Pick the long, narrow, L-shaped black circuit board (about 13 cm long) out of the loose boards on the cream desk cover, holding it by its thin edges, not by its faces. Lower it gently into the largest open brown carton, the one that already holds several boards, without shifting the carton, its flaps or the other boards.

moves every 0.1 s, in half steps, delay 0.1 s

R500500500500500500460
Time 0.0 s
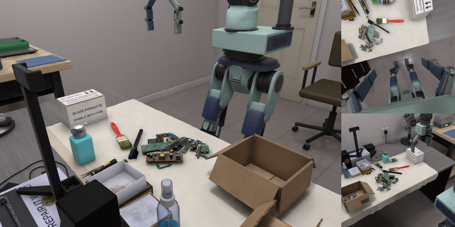C525 R492535485499600500434500575138e555420530

R503508490500500500460
R504520474500500502460
R507536454498498502460
R511550437496498504460
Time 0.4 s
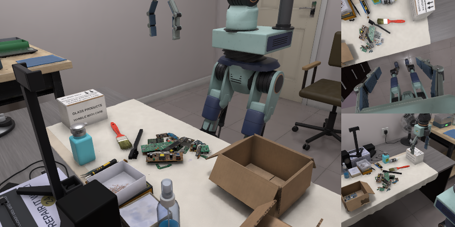C525 R493538481499600500434499575107e553421529

R514562425496498506460
R514568413493496508460
R515572409491496507464
R517576405491494509500
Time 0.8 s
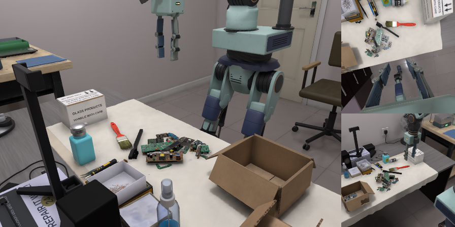C525 R496551464495600496432499573048e548425519

R517576403491494509500
R517578403489496509500
R515582409489496507500
R512584421491496507500
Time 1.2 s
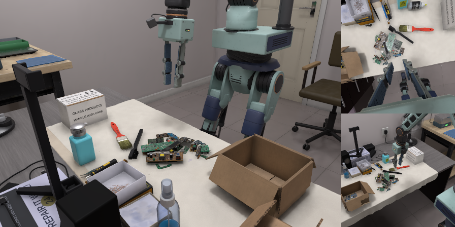C525 R500568444489599490430500571034e543434504

R509582432493496508500
R508580446
R505572462496500502500
R502566476
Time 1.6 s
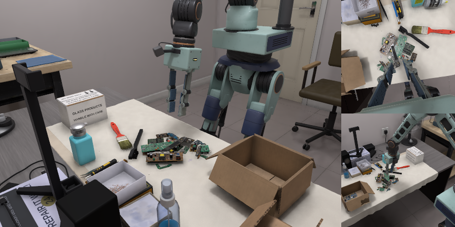C525 R502586430486598487428499569034e541447489

R501552486498500502500
R500540494
R500524498
R500512500
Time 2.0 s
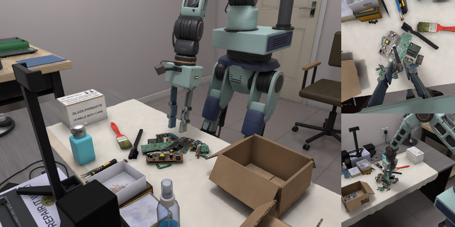C525 R503597428486598486428499570034e539455482

R500504500
R500502500
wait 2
R500502500500500500495
R502510500
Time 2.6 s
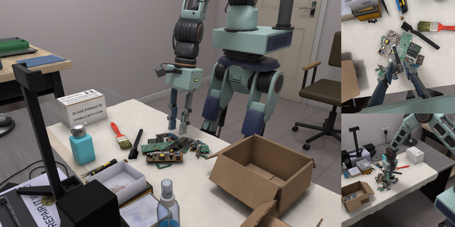C525 R503598428485598486428499569034e539456481

R504520500
R506528500
R504530500500498498500
R502528502
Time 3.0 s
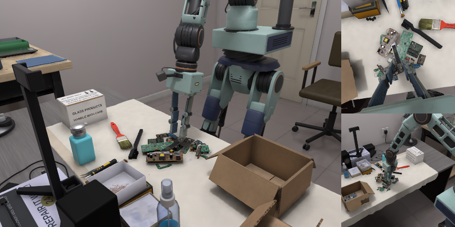C525 R503602428486598486428499569029e539459479

R500526502
R502520500
R500514500
hold
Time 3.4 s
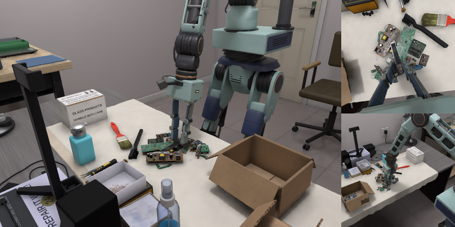C525 R504607428487598486427500569029e537463478

R500502500
hold
hold
R500500500500500500489
hold
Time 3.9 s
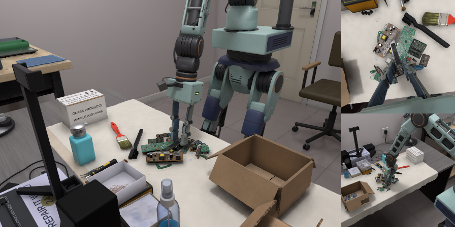C525 R504608428486598486427500569029e537464477

hold
hold
R500494500
R500482500
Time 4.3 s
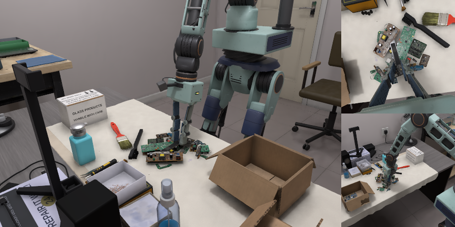C525 R504608428486598486427500569021e537464477

R502464498
R504446496
R515430489500502500500
R526416476500506500500
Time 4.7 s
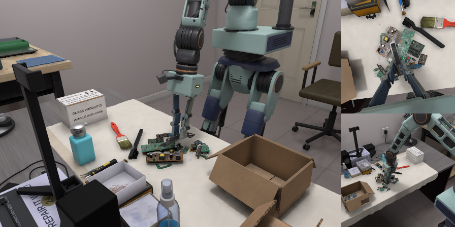C525 R504601428486598486427500569021e538458480

R545416461500508500500
R564428445500510500500
R577450431502512500500
R586472422502514500500
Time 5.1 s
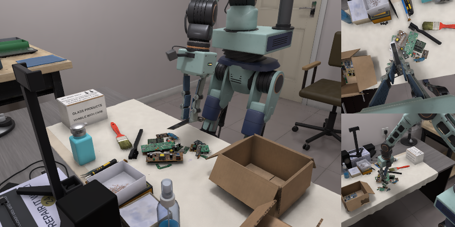C525 R513584420486598486431501573021e550449482

R588490420500514500500
R588500422500512500500
R581506428500510500500
R571506435500508500500
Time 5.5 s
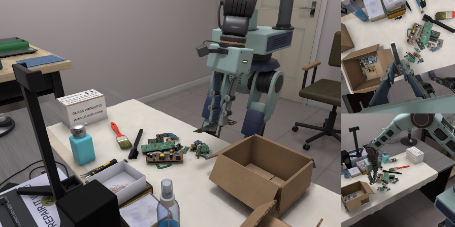C525 R533580403484598488439500579021e564453475

R562506444500506500500
R552504454498504500500
R541504463498502500500
R530502472
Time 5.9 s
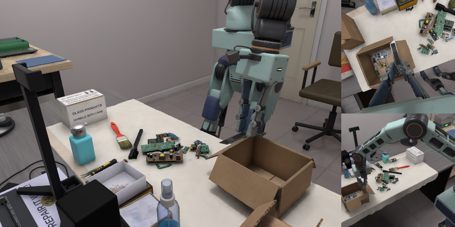C525 R547581391484598489443500582021e573461468

R519502481
R511500491
R504500496
hold
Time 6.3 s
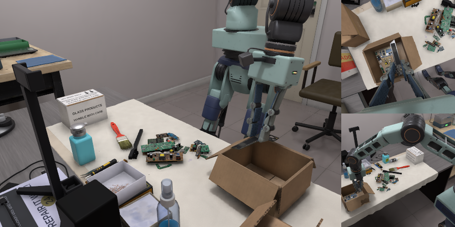C525 R552581386483598489443500582021e575464467

hold
hold
R500514498
R500528496500500498500
R500542496
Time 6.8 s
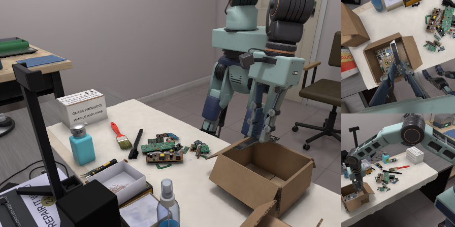C525 R552582386484598488443500582021e575465466

R500546498500500498500
R502556500
R500560498
R500558500
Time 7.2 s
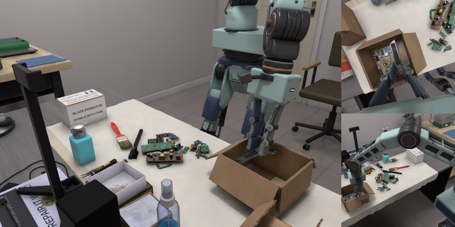C525 R552593385485598489443500582021e574471463

R502550500500500500500
R502544500
R500538500
R500530500
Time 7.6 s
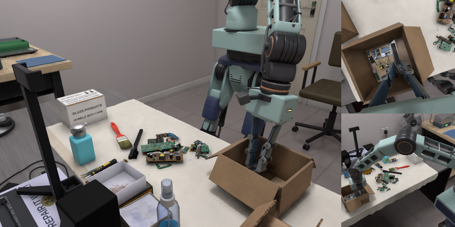C525 R552604385485598490443500582021e574479460

R500524500
R500518500
R500512500
hold
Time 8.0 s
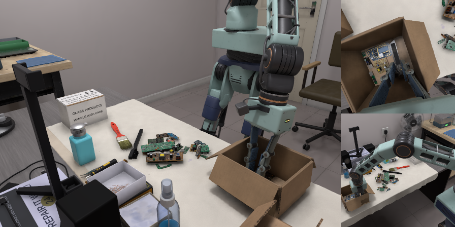C525 R552610385485598489443500582021e574483459

hold
hold
R500500500500500500507
hold
hold
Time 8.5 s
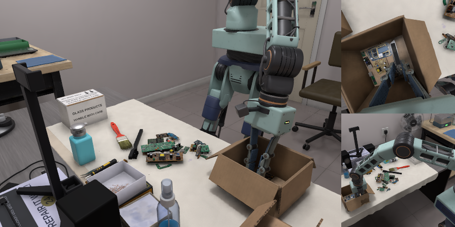C525 R552610385485598489443500582021e574484459

hold
R500492500
R500478500
R500460500
